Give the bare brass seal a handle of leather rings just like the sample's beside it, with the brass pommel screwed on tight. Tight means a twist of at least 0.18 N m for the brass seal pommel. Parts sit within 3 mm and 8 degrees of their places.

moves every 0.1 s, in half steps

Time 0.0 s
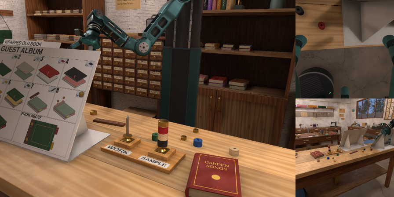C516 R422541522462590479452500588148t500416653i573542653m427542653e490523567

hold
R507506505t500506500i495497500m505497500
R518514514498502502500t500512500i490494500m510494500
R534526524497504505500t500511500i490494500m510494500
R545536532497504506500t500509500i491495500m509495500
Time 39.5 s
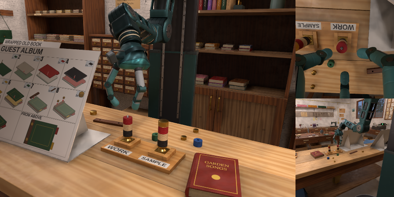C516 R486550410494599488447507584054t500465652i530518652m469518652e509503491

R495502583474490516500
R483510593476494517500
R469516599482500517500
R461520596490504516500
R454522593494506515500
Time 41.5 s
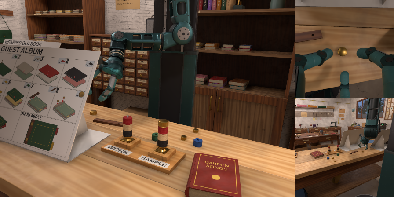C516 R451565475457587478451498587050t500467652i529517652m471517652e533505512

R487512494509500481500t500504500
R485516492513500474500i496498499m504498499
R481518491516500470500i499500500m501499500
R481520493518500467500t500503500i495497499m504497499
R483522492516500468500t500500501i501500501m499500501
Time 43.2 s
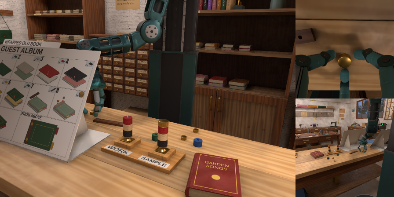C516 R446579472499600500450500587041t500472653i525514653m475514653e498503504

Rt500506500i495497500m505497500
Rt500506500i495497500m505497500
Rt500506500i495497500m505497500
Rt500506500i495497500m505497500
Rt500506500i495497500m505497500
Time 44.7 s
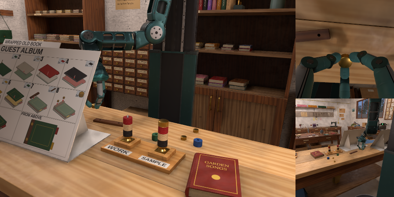C516 R450570467496600497442500581020t500483652i516509652m484509653e504505505

R555462432491466511500
R560462425491466507500
R562462421493466505500
R564462421494466503500
R564462421496466503500
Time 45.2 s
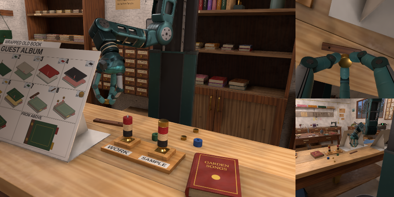C516 R466560446490599489419499559020t500483652i516509652m484509653e510505503

R561462419496466503500
R561462417496466501500
R555466418498466500500
R550470420502464500500
R536476426506464499500
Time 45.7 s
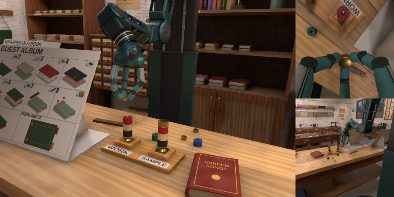C516 R483550424493599485405497530020t500483652i516509652m484509653e506503492

R525480432508464499500
R514486440510464497500
R505492447512464496500
R498496454514468496500
R493498461514472496500
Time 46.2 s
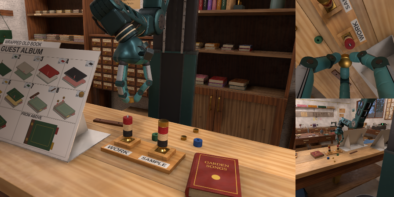C516 R486547409498600494400498497020t500483652i516509652m484509653e499494471

R490500471510478497500
R492502483508486499500
R495500493504494499500
hold
hold
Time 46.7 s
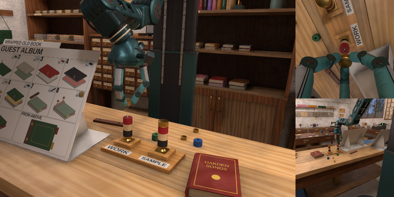C516 R485548404500600500401500485020t500483652i516509652m484509653e495487461

hold
hold
R504514497
R506528497
R506530497
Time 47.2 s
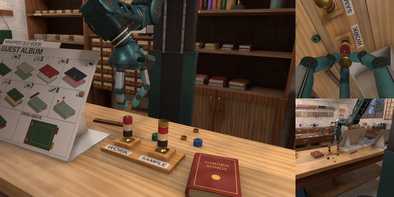C516 R485551404500600500401500485020t500483652i516509652m484509653e496487461

R502526498
R500520500
R500512500
R500508500
R500508500
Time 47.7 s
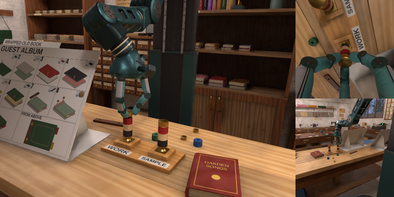C516 R486555404500600500401500485020t500483652i516509652m484509653e495486460

hold
hold
R500502500500514500500
R498502498500534500500
R498502498500562500500
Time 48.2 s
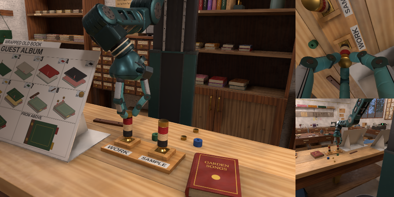C516 R486556404500600500400500497020t500483652i516509652m484509652e496487462

R498502500500586500500
R498502500500596500500
R500502500500598500500
R500502500498600500500
R500502500498598502500
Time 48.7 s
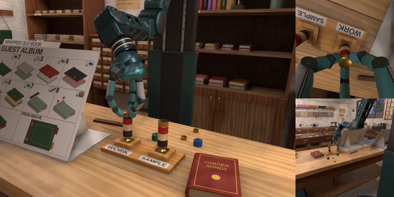C516 R485556403500600500432500573020t500483652i516509652m484509652e502497476

R500502502500598502500i485493492
R500502502500596500500
R500502500498586500500
R500502500498572502500
R500502500498542502500
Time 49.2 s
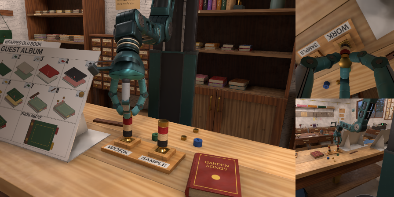C516 R485556403501600500501500600020t500483652i516509652m484509652e509501483

hold
hold
hold
R500502500502498500500t500506497i492496496m508496496
R500502500502494500500t500499500i499500500m501500500
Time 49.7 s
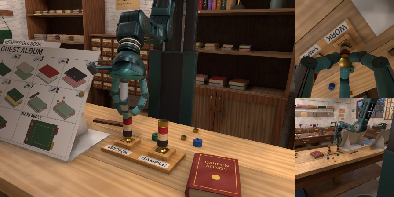C516 R485556403500600500513500599020t500483652i516509652m484509652e509501483

R500502500502482500500i501500500m499500500
R500500500502464500500t500499500i501501500m499501500
R500500500502434500500t500499500i502501500m498501500
R500500500500408500500t500498500i502501500m498501500
R500498500500396498500t500494500i505503500m495503500
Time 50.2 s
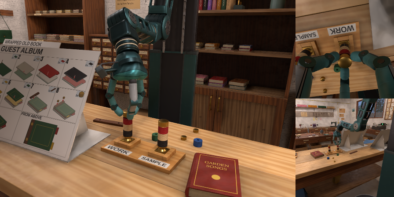C516 R486556404499600501457499590027t500479653i519511653m481511653e506500480

R498498498500394498500t500494500i503502500m497502500
R498498498500394500500t500496500
R500500498500394500500
R500500498500396498500
R500498498500398498500t500501500
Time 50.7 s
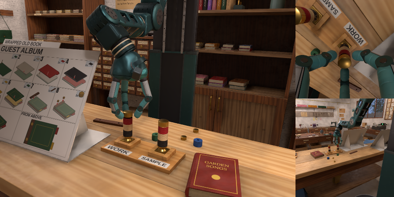C516 R485556404499600500401499514034t500474653i522512653m478513653e497491467

R500498500502410500500
R500498500502428500500
R500498500500458500500
hold
hold
